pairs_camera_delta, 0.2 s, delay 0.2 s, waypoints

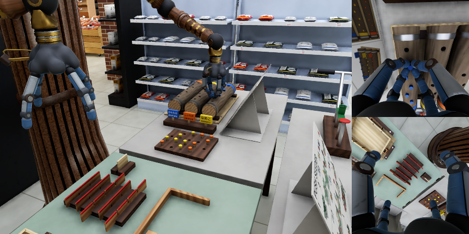R -319 -27 763, 2 91 41, 48 -37 79, 195, tips 0 -110 179, 109 0 179, 0 109 179, -109 0 179. L 207 -124 1483, 2 91 41, -95 14 -27, 13, tips 0 16 179, 16 0 179, 0 -17 180, -17 0 179. Base. Camera 621, -2 -91 -41

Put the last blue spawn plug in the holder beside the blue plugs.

R: position x=-1 y=+1 z=+0 rotation rx=+0.0 ry=+0.1 rz=-0.1 | L: position x=+1 y=-9 z=-4 rotation rx=+0.3 ry=+0.1 rz=-0.1 thumb thumb_x=+0 thumb_y=-1 thumb_z=-1 index index_x=-1 index_y=+0 index_z=-1 middle middle_x=+0 middle_y=+2 middle_z=-1 ring ring_x=+1 ring_y=+0 ring_z=-1 | base forward=-1 left=+0 turn_left=+0.0
